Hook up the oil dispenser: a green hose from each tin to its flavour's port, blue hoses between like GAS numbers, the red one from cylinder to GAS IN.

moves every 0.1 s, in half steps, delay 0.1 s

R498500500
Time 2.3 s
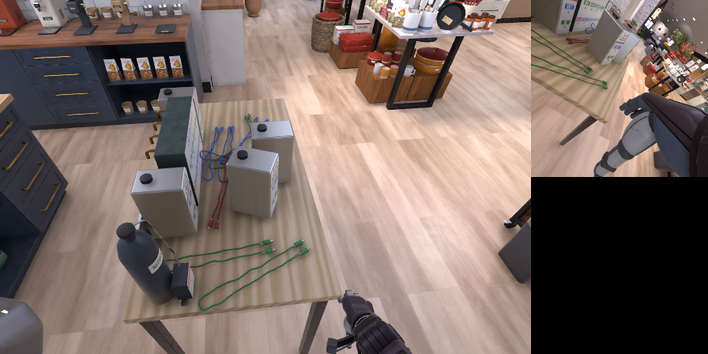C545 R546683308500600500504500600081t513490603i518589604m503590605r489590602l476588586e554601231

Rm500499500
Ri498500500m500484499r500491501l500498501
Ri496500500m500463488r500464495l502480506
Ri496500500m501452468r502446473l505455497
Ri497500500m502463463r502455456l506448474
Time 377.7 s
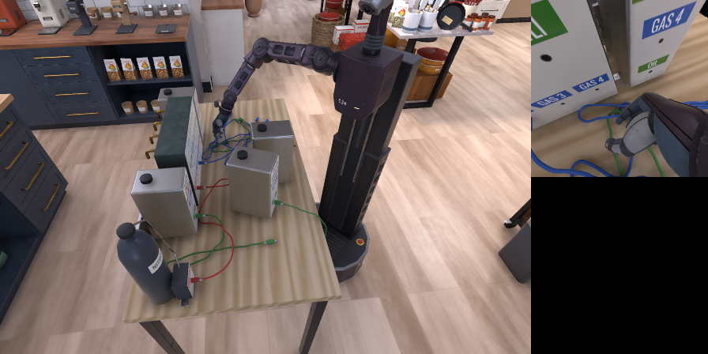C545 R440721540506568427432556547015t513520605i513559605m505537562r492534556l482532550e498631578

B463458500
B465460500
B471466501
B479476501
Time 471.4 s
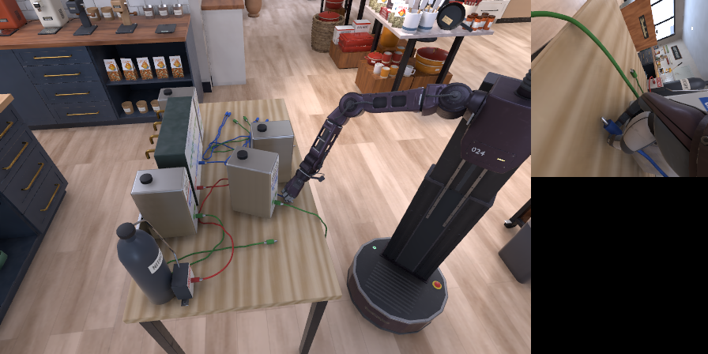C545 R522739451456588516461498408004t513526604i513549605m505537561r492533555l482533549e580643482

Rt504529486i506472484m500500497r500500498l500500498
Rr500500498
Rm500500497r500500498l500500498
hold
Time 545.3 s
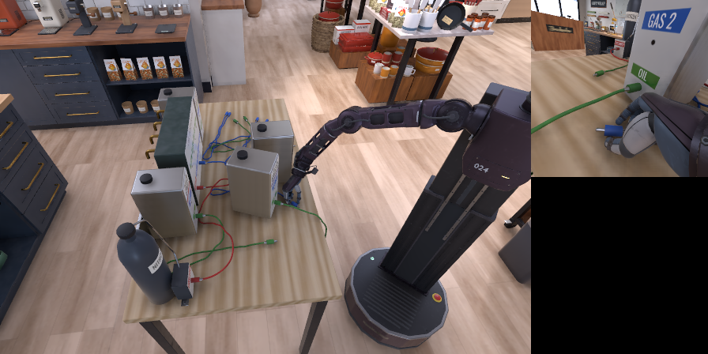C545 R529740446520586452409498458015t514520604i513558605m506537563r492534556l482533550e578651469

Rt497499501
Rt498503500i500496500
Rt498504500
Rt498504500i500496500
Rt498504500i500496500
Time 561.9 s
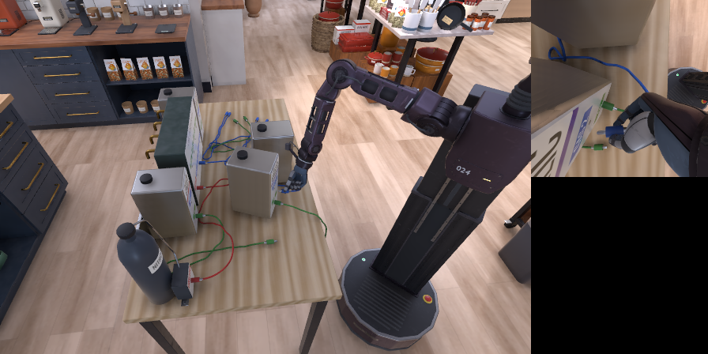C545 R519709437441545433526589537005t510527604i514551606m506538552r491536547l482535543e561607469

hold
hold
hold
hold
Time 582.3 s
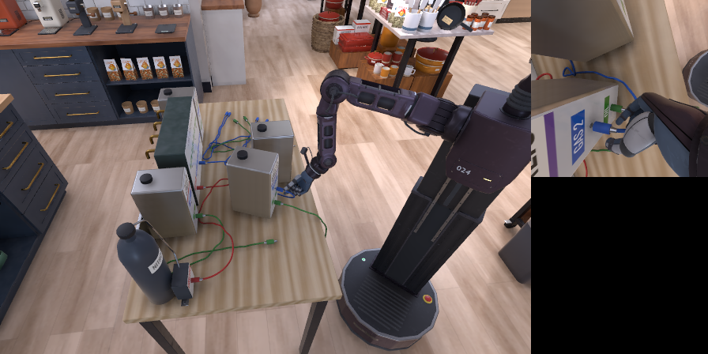C545 R519710437416526452510594534014t512520604i512558605m505536562r492534556l482533550e555612458

hold
Rt500505500i500495500
hold
Rt500505500i500495500
Rt500504500i501494500
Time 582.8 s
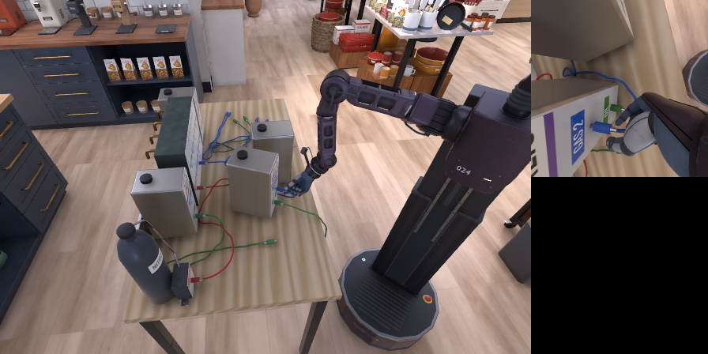C545 R519710437416526452510594534010t513524604i512555605m505536562r492533556l482533550e555612458

Rt500504500i501495500
Rt500504500i501494500
Rt500504500i501494500
Rt500504500i500497500
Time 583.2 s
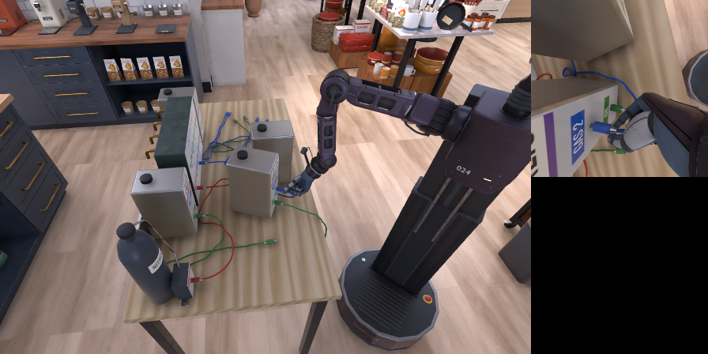C545 R519710437416526452510594534002t513528605i513549606m505536562r492533556l482533550e555612458

Rt500505500i500500499
Rt500504499i501493498
Rt501516494i503481493m500500498r500501498l500500498
Rt503525487i505471486m500500497r500500497
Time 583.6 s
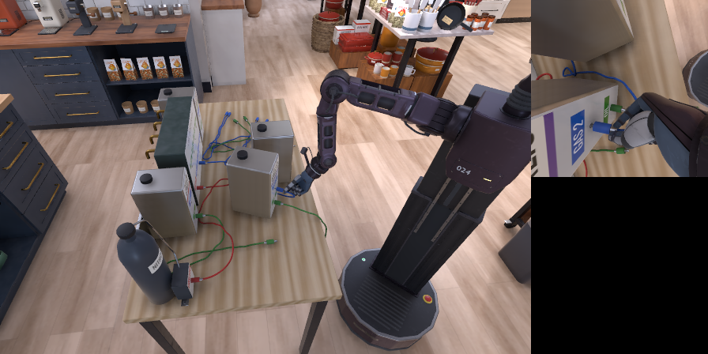C545 R519710437416526452510594534000t513531605i513549606m505536562r492533556l482533550e555612458

Rt504529484i506467481l501500498
R498498498m500500497r500500498l501500498
R496498499m500500497r500500498
R496498501r500500498l500500498
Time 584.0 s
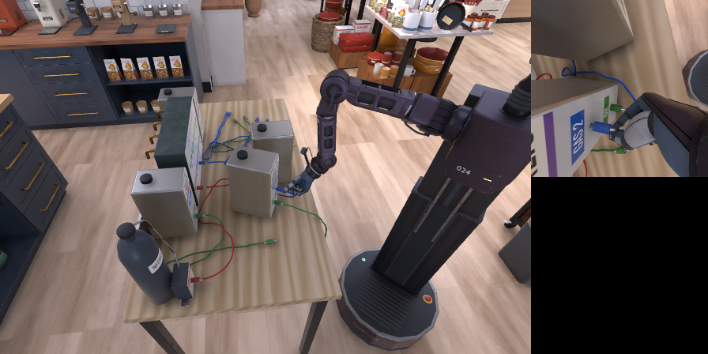C545 R519710437416526452510594534000t512532604i514546606m505536559r492534553l483533548e555612458

Rm500500497r500500498l500500498
hold
Rm500500498r500500498l500500498
Rm500500498r500500498
hold
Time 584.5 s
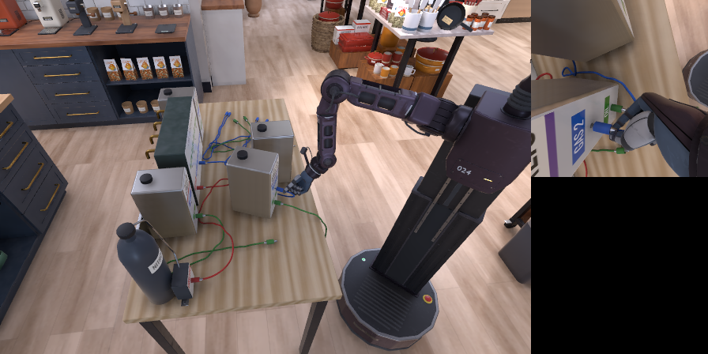C545 R519710437416526452510594534000t512532604i514546606m505537555r492534550l482533545e555612458

Rm500501498r500501498l500501499
R496498499
R492494500
R490490500
R486492501r499501499l500501499
R484494501
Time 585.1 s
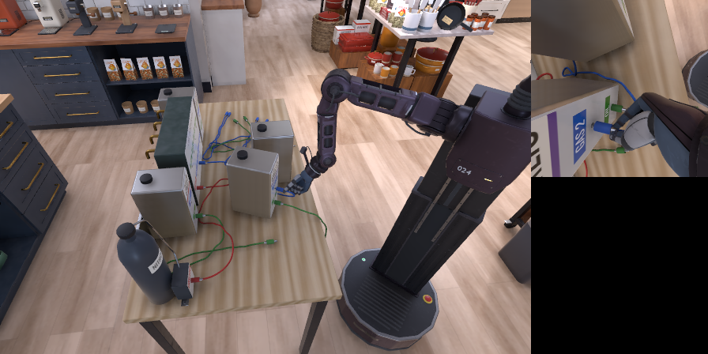C545 R519709437416526452510594534000t512532604i513546606m505538553r492535548l482534544e555611458

R482496501
R480494502
R478494502
R476494501
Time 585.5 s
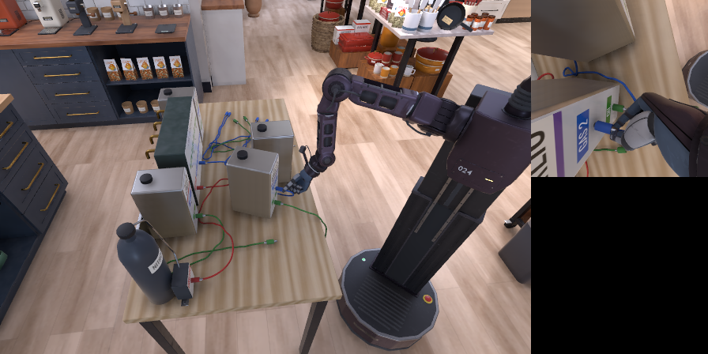C545 R518709437417527452511594533000t511532604i513547606m505538553r491536548l482535543e555610458

R473494499
hold
R482494499
hold
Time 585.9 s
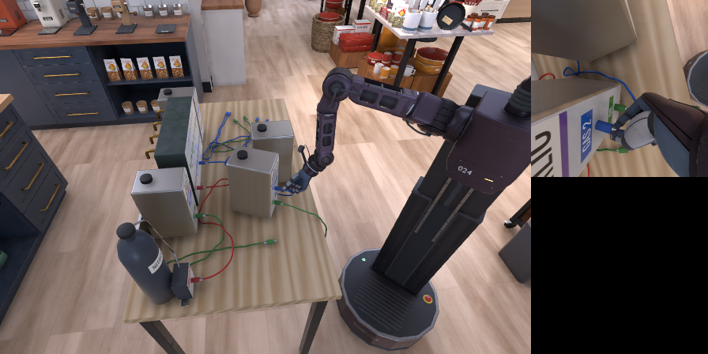C545 R517709437417527452511594534000t511533603i513547606m505538553r491536548l482535543e555610458

hold
R489496498
R497498496
R506500497
R511500496
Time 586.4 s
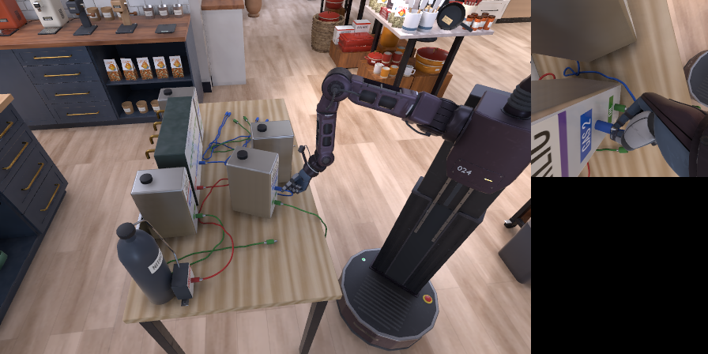C545 R517709437416526452510594533000t512533604i513547606m505538553r491536548l482535543e555610458

hold
R504498499
R498498500
R496498501t504528486i507468482r500501499
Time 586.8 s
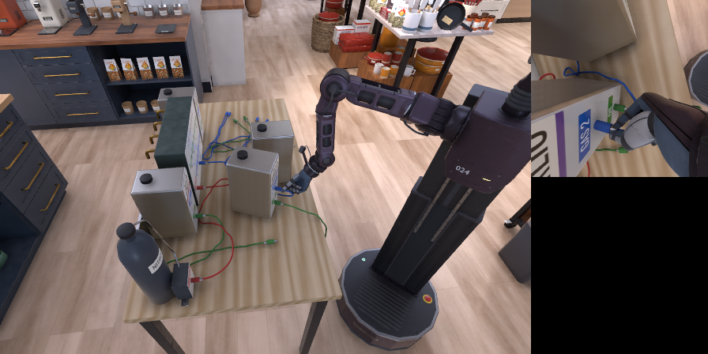C545 R517709437416526452510594534000t512533604i513547606m505538553r491535548l482535543e555610458

Rt503519491i505477488m500500502r500500501l500500501
R498498500t501502498i501496497m500500504r501498503l501499505
R500498500t500489501i499510499m500498507r501497506l500499504
R504498497t500487501i499512499m500499507r500499507l501498506
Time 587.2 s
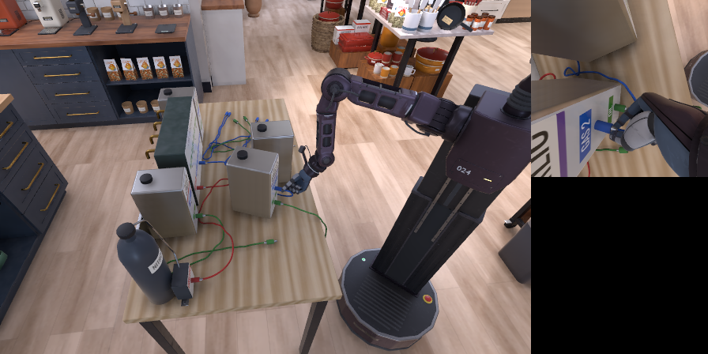C545 R517709437416526452510594534000t512532603i513548606m505537556r492534549l482534545e555610458

Rt501486501i499512499r500500506
R508498498t501493500i500507500r499501505
R508498500t500498500i500501500m500500502l500500501e499500496
R511496504t500501500r500501502e499498496
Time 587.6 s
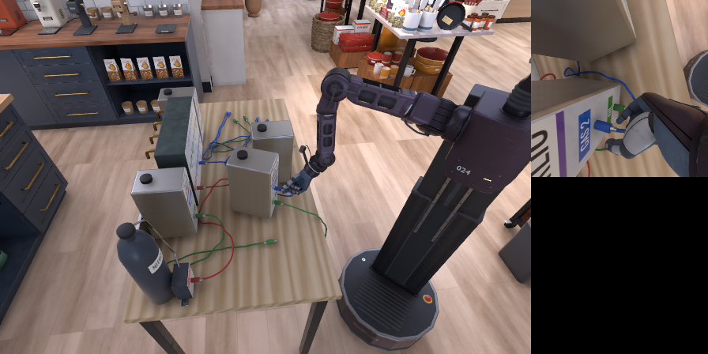C545 R518709437416526452510594534017t513519604i513560605m506536561r492533556l482533550e555610458

R516494509
R523488512502498498500
R529478511503494495500r500500499
R532464508506490491500
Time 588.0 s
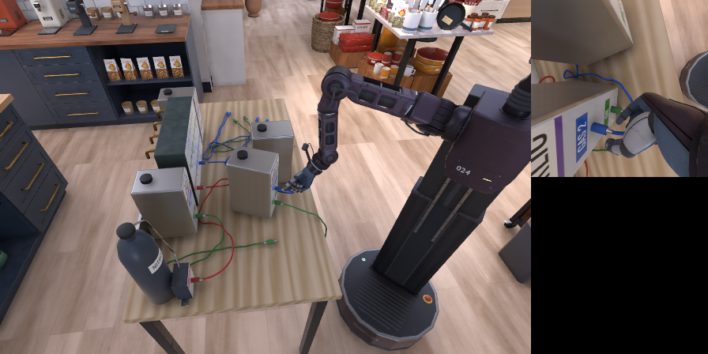C545 R521707439417527451510593534016t513520604i513559605m506536563r492534557l482533550e555609457

R534450506510484488500
R533434504511476484500r500500499e520414468
R529420503515470483500e534400473
R525408501517464482500e558390505
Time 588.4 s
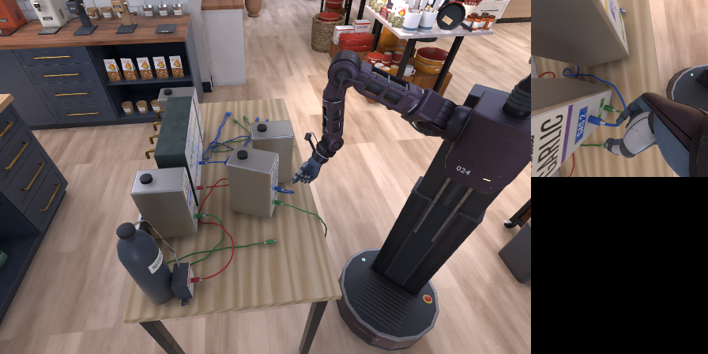C545 R528696440427538443514590542015t513520604i513559605m506536563r492534556l482533550e558595452

R520398498517458484500e587392549
R518392499518454486500e610408587
R513398502517454491500e620444617
R507408503513458495500e615490633
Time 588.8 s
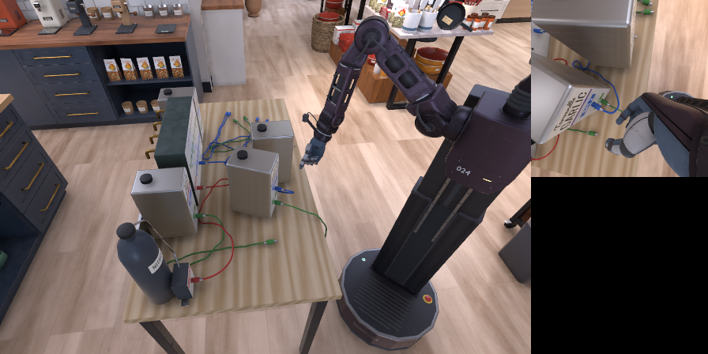C545 R532676440450552431509582556015t513520604i513559605m506536563r492534556l482533550e574574459

R502414502512460498500e601520623
R502416500510460500500e581528594
R504420497508462500500e559524564
R503430495506466501500e543520543
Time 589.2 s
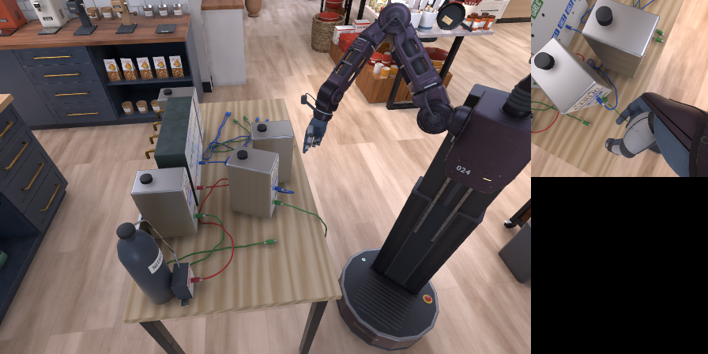C545 R534659441471559424493578563015t513520604i513559605m506536563r492534556l482533550e595574481

R501442496504474501500
R502460498502482502500
R502474498502488502500
hold
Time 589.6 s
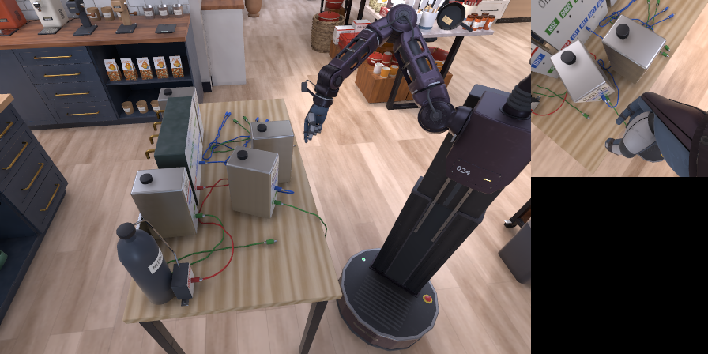C545 R535649441484561422482576563015t513520604i513559605m506536563r492534556l482533550e602576487

hold
R499498496
hold
hold
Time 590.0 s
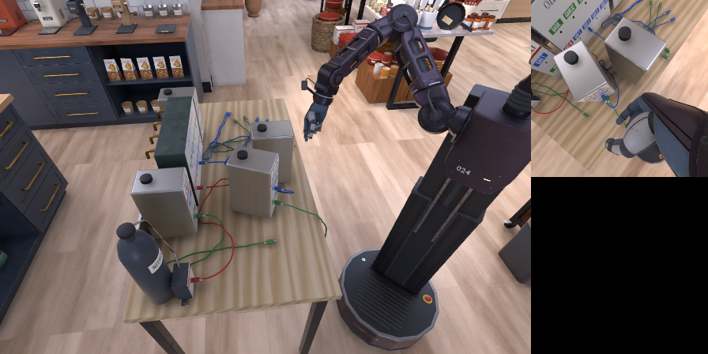C545 R535648441485561422481575563015t513520604i513559605m506536563r492534556l482533550e602576488

B498497500
B492491499
B485483498
B478474498
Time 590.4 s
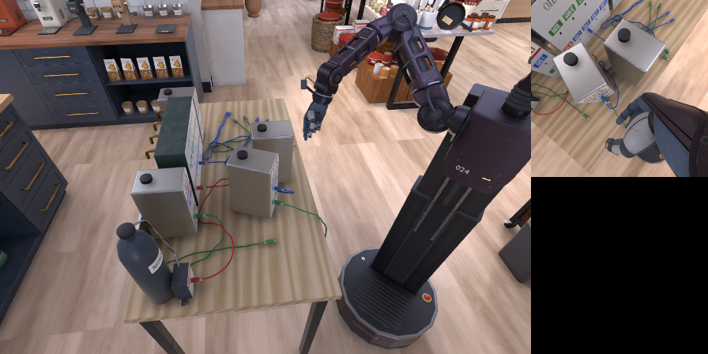C545 R534648443485562423481575563015t513520604i513559605m506536563r492534556l482533550e602576490

B471467497
B466461496
B462456496
B459452496
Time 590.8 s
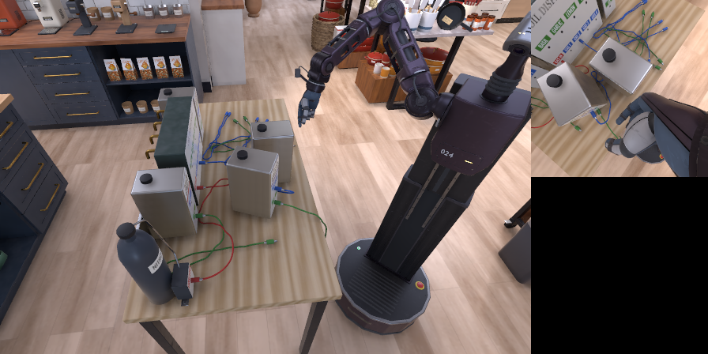C545 R531648465484561423482575563015t513520604i513559605m506536563r492534556l482533550e599576508

B456450496
B455448495
B456449495
B457451495
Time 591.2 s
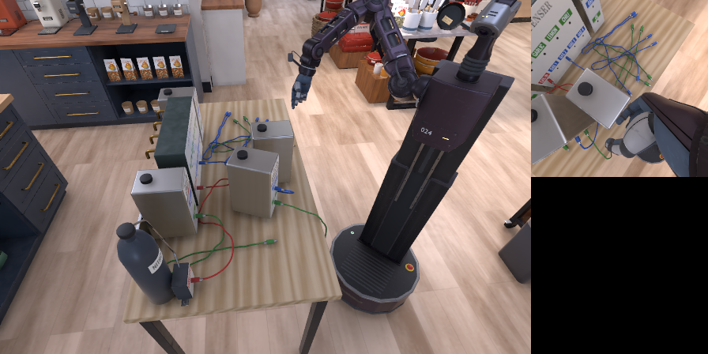C545 R527648495483561423483575563015t513520604i513559605m506536563r492534556l482533550e596576536

B460454496
B464459497
B469464497
B476471497
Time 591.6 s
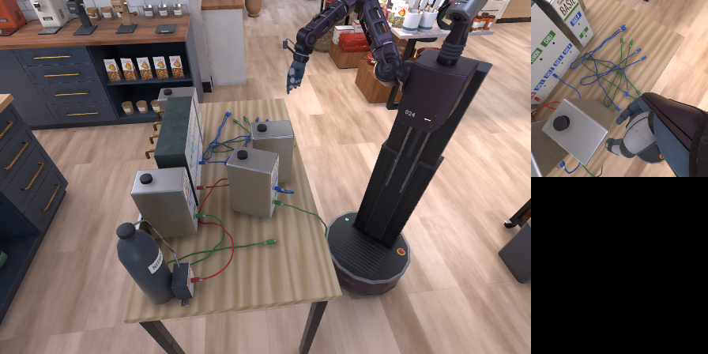C545 R523648522482561423483575563015t513520604i513559605m506536563r492534556l482533550e593576563

B482478498
B489487499
hold
B500496499
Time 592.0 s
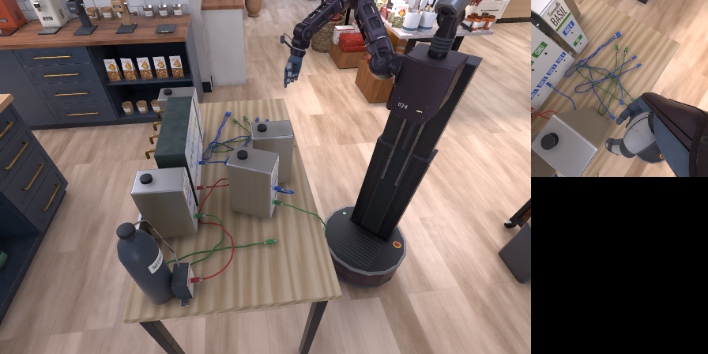C545 R522648533482561423484575564015t513520604i513559605m506536563r492534556l482533550e591576576

B501491498
R498502500 B501483497
B502476496
B503469495
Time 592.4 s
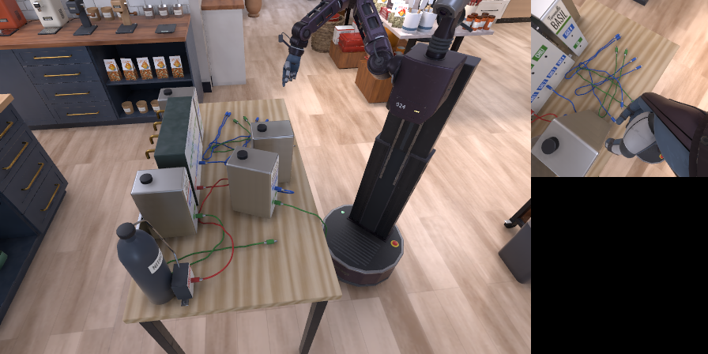C545 R519648536481561423484575564015t513520604i513559605m506536563r492534556l482533550e588576579

B503464493
B503459492
B503455492
B504450491
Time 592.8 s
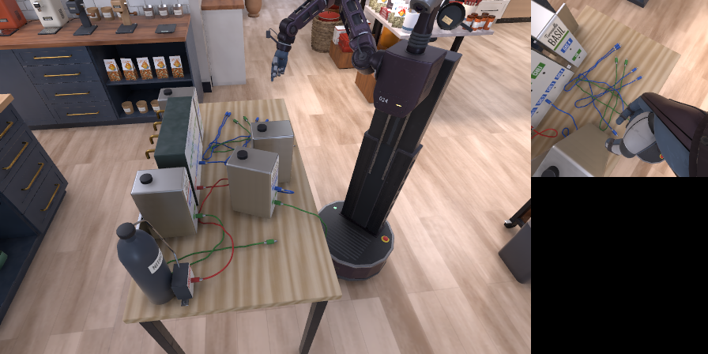C545 R506648549479561424486575564015t513520604i513559605m506536563r492534556l482533550e578576590

B504446490
B504444490
B504443490
B504442490
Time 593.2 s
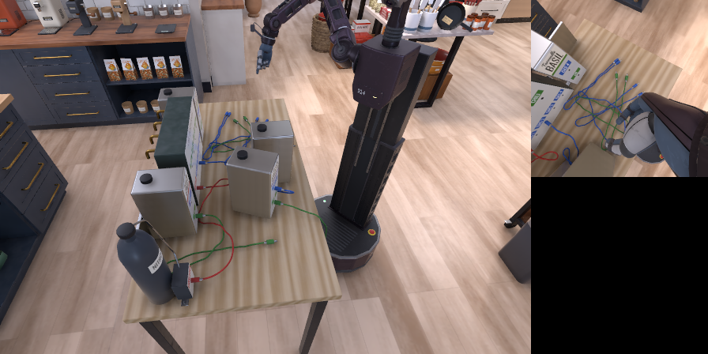C545 R488648568477561424488575565015t513520604i513559605m506536563r492534556l482533550e562576605

B504442490
B504443490
B504445490
B504448490
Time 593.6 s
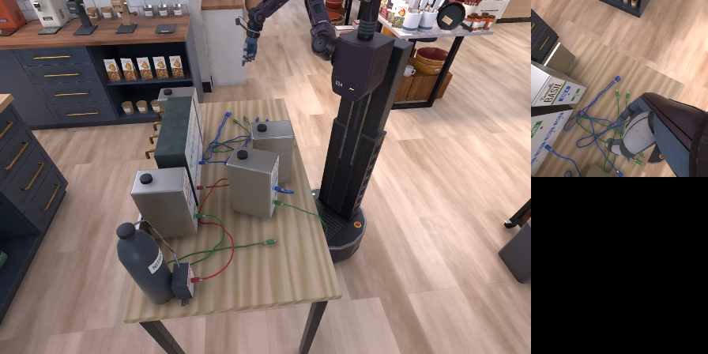C545 R471648588475561425489575565015t513520604i513559605m506536563r492534556l482533550e546576623

B504451491
B504454492
B503459493
B502464493
